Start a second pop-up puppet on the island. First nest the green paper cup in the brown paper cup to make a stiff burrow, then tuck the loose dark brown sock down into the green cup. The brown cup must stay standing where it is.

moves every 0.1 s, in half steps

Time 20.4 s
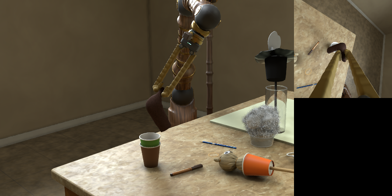C515 R507597628444583495421448533015

R433500492
R444502493500502504500
R461500495
R483500498
hold
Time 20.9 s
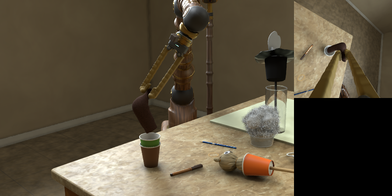C515 R497597626443582497422447534015

hold
hold
hold
hold
hold
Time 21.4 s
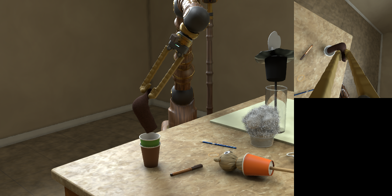C515 R497597626442582497423447534015

hold
hold
hold
hold
hold
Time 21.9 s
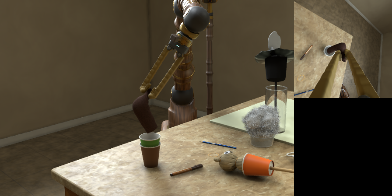C515 R497597626442582497423447534015

hold
hold
hold
hold
hold
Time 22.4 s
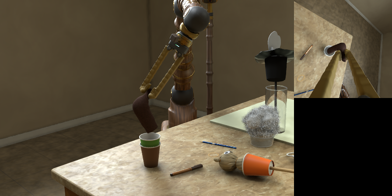C515 R497597626442582497423447534015

hold
hold
hold
hold
hold
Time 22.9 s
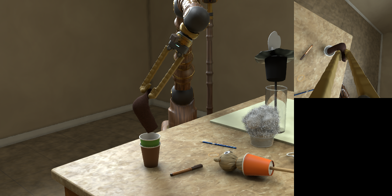C515 R497597626442582497423447534015

hold
hold
hold
hold
R494518501
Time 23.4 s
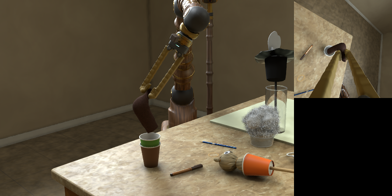C515 R497598626442582497423447534015

R491538500
R496550500501502497500
R501552497502502495500
R509554495503502492500
R517552493502502490500
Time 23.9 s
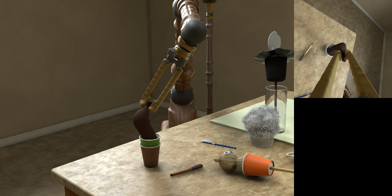C515 R497612626446584499421450535015

R521548493502504487500
R521544493502504486500
R521544493501504484500
R529548494500504482500
R531554490500504482493
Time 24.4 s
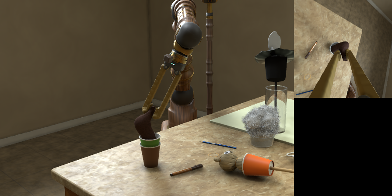C515 R499618625456590501416458536025

R528558490500504482500
R503504496500500500500
hold
R498494505
hold
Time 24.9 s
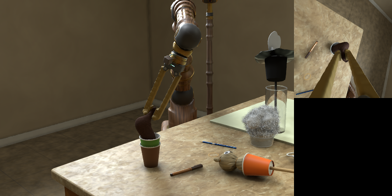C515 R499618624456590502416458535015

hold
R500496504498502501496
hold
hold
hold
R500498504500500500494
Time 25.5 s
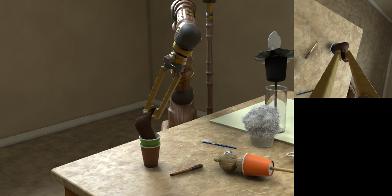C515 R499618624456590501416458536013

R500498504500500500494
R503500505499502498500
R511510503499504494510
R518520504497504490500
R524526503498506488500
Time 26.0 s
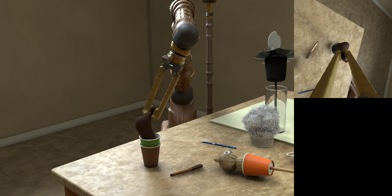C515 R499619624458591501416460536011

R530532500497506486500
R524530499495504487500
R512526498495504487494
R506524499497504486490
R504522498495504487500
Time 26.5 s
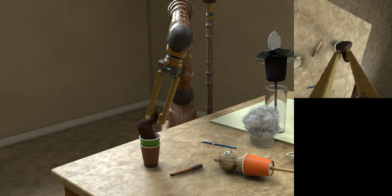C515 R503624623470595501412472539022

R502518499494502489500
R500500500501500502500
hold
hold
hold
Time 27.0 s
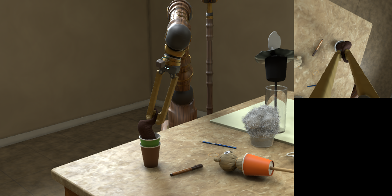C515 R503623623471596502412473539015

hold
R504508498497500499494
hold
hold
hold
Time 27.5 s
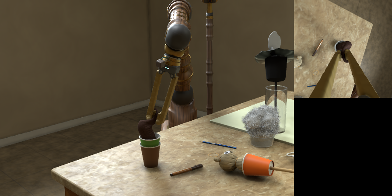C515 R503623623471596501412473539014

hold
hold
hold
R503520496497502495500
R503528494495502491500
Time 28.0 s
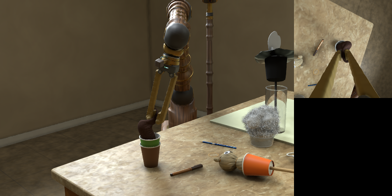C515 R503623623473596501411474538013

R505534493494502488500
R508538489493502486500
R510542485493500483500
R510548484492500481500
R509554482492498481504
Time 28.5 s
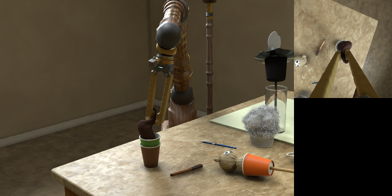C515 R503624623482598499410484541015

R507560478493498479500
R499502498500500500500
hold
hold
hold
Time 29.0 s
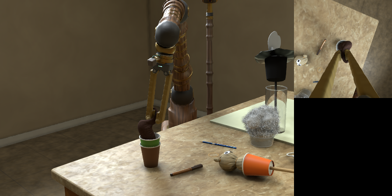C515 R503623623483598499410485541014

R497508499
R497508499498500501510
R497506499
R500496500
R499496498
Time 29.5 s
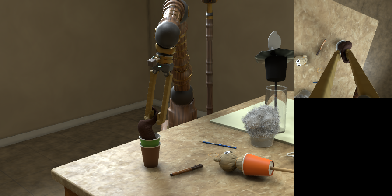C515 R503623623482598499410484541024

R500494500499500498540
R500494500500500500540
R500490500500500500540
R505490497500500496535
R511490494497500490500
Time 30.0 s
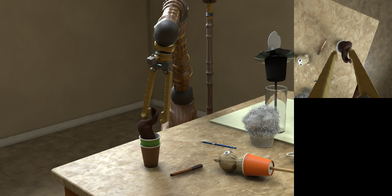C515 R503622622485599498410487541058

R513490491496500488500
R513488491496500488500
R513488491496500488500
R511490492496500488500
R510492493497498490500
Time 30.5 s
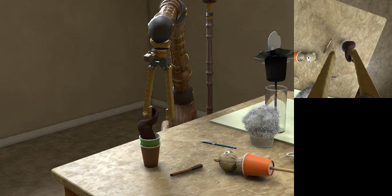C515 R507619620495600495409497541070

R508494494498498492500
R504496495500500496500
hold
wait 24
R497502499
R494506497
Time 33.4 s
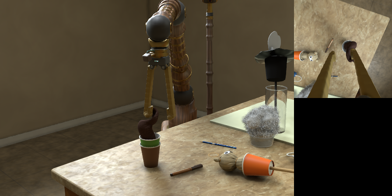C515 R507618619498600495409500540070

R493508495
R495508494
R495508496
R495510496
R495512494
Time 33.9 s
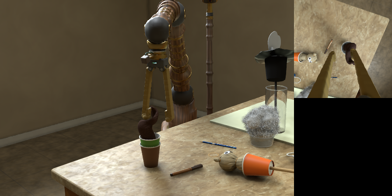C515 R506620618497600495409499541071

R501500502500500500500
R506500503
hold
R500502500
hold
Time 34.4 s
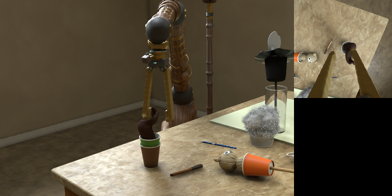C515 R506620618496600495409499541070

hold
R503498501498498496460
R501494502499498498460
R496494509502500504460
R490496516504500507500
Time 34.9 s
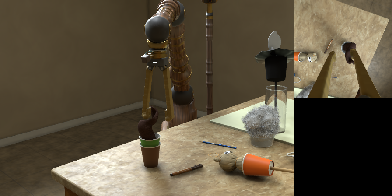C515 R506619619496600495409498540070

R489498517503498510500
R490502515503498510460
R493504508502500508500
R494506505502500508500
R497508504503500505500
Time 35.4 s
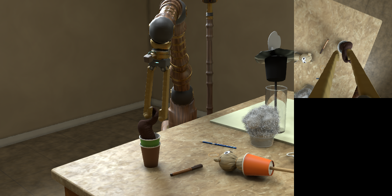C515 R503620622489599497409491539032

R497506504503500505500
R499506503501500506500
R501506502501500506500
hold
hold
